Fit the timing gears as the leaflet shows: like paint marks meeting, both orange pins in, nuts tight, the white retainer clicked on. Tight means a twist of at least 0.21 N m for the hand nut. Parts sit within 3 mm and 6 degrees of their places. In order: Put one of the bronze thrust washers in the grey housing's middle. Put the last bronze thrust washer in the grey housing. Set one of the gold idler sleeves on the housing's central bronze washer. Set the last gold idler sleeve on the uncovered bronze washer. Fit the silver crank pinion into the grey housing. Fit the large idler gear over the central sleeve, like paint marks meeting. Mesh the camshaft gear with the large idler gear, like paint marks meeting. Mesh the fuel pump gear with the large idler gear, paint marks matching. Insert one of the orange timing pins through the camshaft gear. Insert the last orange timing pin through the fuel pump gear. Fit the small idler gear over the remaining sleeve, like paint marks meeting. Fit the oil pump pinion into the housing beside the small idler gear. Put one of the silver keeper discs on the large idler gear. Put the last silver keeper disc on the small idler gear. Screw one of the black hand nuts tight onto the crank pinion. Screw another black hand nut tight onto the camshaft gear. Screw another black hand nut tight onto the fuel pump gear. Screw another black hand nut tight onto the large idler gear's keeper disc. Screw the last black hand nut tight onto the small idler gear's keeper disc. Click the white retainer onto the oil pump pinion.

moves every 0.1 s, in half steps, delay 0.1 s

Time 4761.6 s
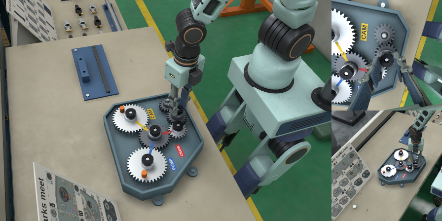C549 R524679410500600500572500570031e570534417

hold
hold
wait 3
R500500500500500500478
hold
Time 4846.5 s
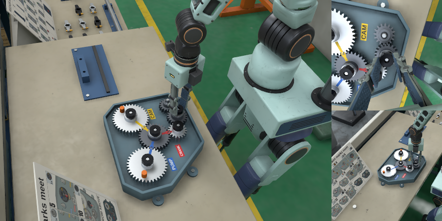C549 R524679410500600500572500570031e570534417

hold
hold
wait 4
R500500500500500500478
hold
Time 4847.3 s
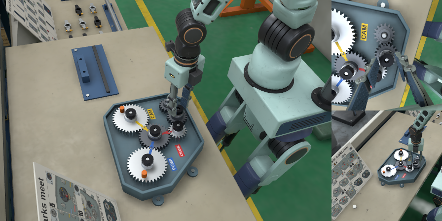C549 R524679410500600500572500570041e570534417

hold
hold
hold
hold
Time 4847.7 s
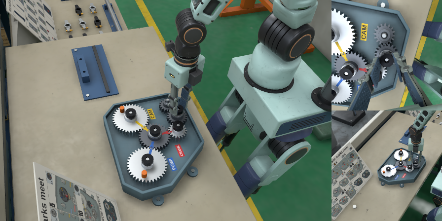C549 R524679410500600500572500570032e570534417

hold
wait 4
R500500500500500500514
R500500500500500500509
hold
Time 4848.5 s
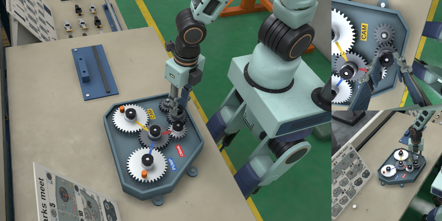C549 R524679410500600500572500570033e570534417

hold
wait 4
R500500500500500500478
hold
hold
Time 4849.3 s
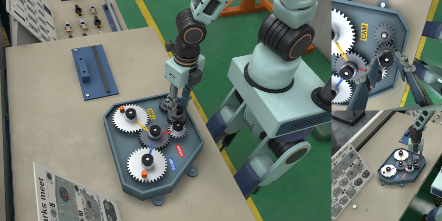C549 R524679410500600500572500570039e570534417

hold
hold
hold
hold
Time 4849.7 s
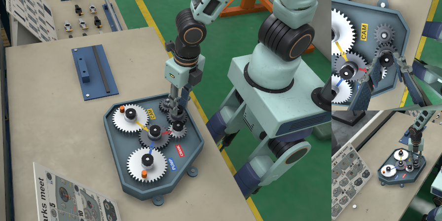C549 R524679410500600500572500570031e570534417

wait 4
R500500500500500500515
R500500500500500500509
hold
hold
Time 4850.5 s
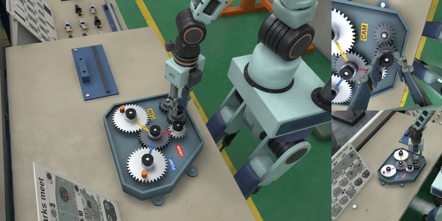C549 R524679410500600500572500570039e570534417

hold
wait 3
R500500500500500500478
hold
hold
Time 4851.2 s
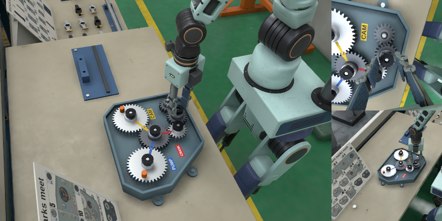C549 R524679410500600500572500570037e570534417

hold
hold
hold
hold
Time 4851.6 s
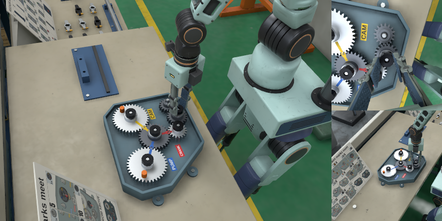C549 R524679410500600500572500570031e570534417

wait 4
R500500500500500500515
R500500500500500500509
hold
hold
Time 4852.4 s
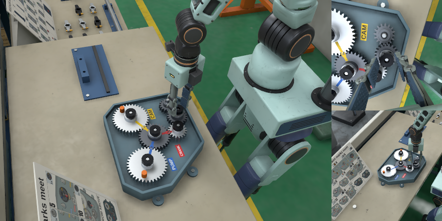C549 R524679410500600500572500570040e570534417

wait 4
R500500500500500500478
hold
hold
hold
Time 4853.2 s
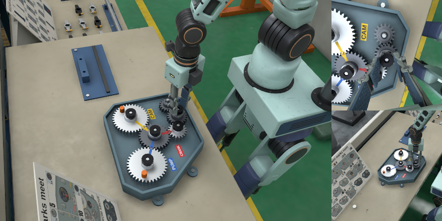C549 R524679410500600500572500570032e570534417

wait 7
R500500500500500500515
R500500500500500500509
hold
hold
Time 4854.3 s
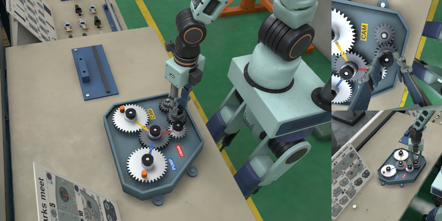C549 R524679410500600500572500570031e570534417

hold
hold
hold
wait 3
R500500500500500500478
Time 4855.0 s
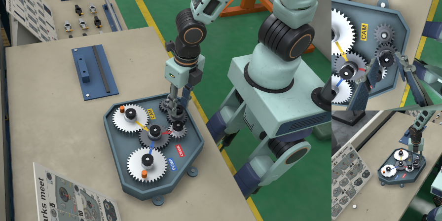C549 R524679410500600500572500570041e570534417

hold
hold
hold
hold
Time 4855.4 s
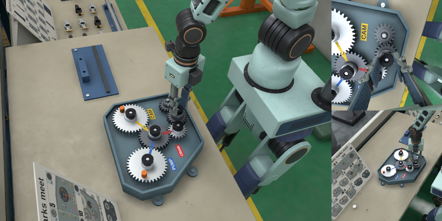C549 R524679410500600500572500570032e570534417

hold
hold
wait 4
R500500500500500500514
R500500500500500500509
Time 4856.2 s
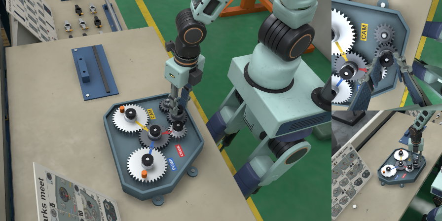C549 R524679410500600500572500570032e570534417

hold
hold
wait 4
R500500500500500500478
hold
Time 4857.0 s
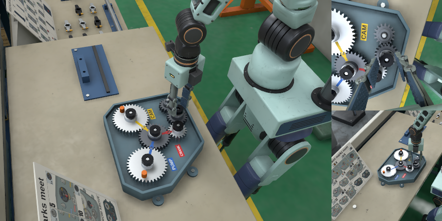C549 R524679410500600500572500570040e570534417

hold
hold
hold
hold
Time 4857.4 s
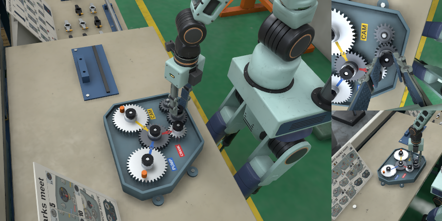C549 R524679410500600500572500570031e570534417

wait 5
R500500500500500500514
R500500500500500500509
hold
hold
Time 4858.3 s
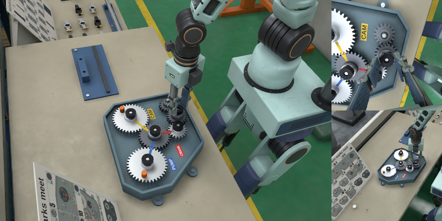C549 R524679410500600500572500570041e570534417

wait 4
R500500500500500500478
hold
hold
hold
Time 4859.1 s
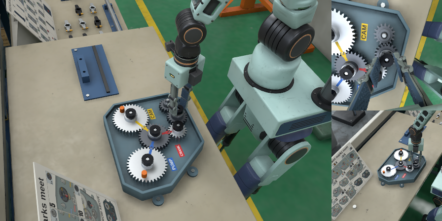C549 R524679410500600500572500570032e570534417

hold
hold
hold
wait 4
R500500500500500500515
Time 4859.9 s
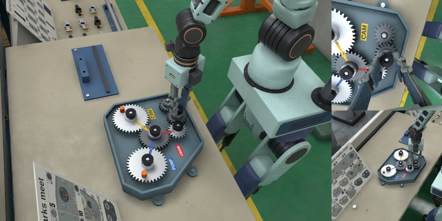C549 R524679410500600500572500570031e570534417

R500500500500500500509
hold
hold
hold
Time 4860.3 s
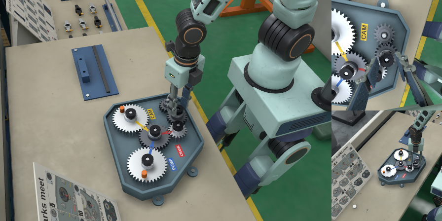C549 R524679410500600500572500570041e570534417

hold
hold
hold
R500500500500500500478
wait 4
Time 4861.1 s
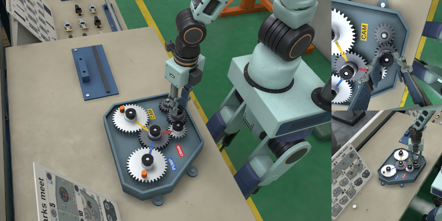C549 R524679410500600500572500570032e570534417

hold
hold
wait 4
R500500500500500500514
R500500500500500500509
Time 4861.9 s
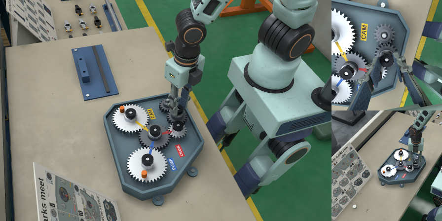C549 R524679410500600500572500570031e570534417

hold
hold
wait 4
R500500500500500500478
hold
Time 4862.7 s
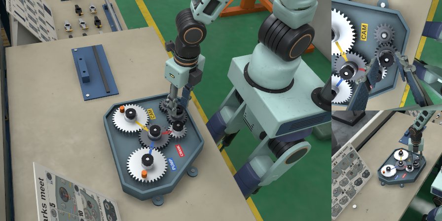C549 R524679410500600500572500570041e570534417

hold
hold
hold
hold
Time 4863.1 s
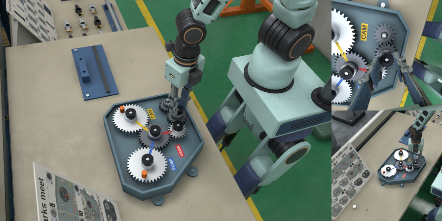C549 R524679410500600500572500570032e570534417

hold
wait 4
R500500500500500500514
R500500500500500500509
hold
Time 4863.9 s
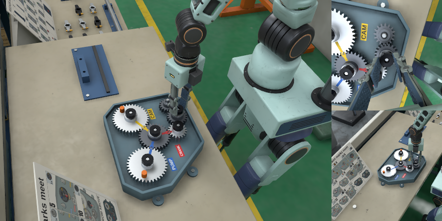C549 R524679410500600500572500570034e570534417

hold
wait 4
R500500500500500500478
hold
hold
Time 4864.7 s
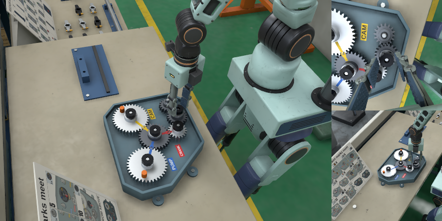C549 R524679410500600500572500570040e570534417

hold
hold
hold
hold
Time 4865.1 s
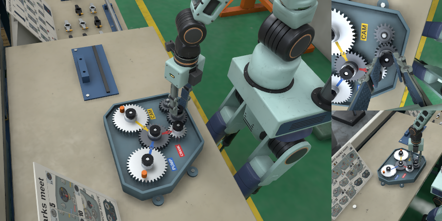C549 R524679410500600500572500570031e570534417

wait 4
R500500500500500500515
R500500500500500500509
hold
hold
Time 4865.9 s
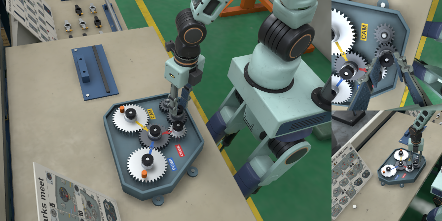C549 R524679410500600500572500570038e570534417

hold
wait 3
R500500500500500500478
hold
hold
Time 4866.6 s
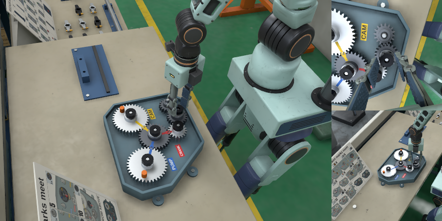C549 R524679410500600500572500570037e570534417

hold
hold
hold
hold
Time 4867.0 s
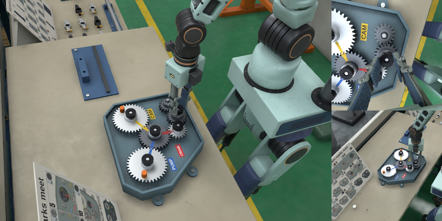C549 R524679410500600500572500570031e570534417

hold
hold
hold
hold
R500500500500500500514
R500500500500500500509
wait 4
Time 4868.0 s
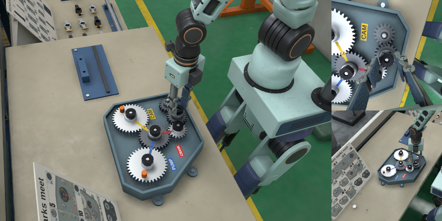C549 R524679410500600500572500570041e570534417

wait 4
R500500500500500500478
hold
hold
hold
